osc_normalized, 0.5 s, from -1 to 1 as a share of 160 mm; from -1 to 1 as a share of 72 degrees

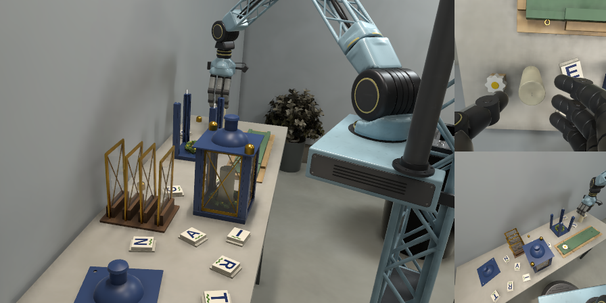R 756 -353 141, -1 0 -100, -32 95 0, 60, tips 0 -43 176, 30 41 178, 0 41 178, -30 41 178. Camera -131 1209 651, 44 -81 -38, -87 -50 7

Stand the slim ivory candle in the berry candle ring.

[-0.003, -0.001, -0.311, 0.000, 0.000, 0.000, 0.23, 0.000, -0.020, 0.000, 0.000, 0.029, 0.000, 0.000, 0.029, 0.000, 0.000, 0.029, 0.000]
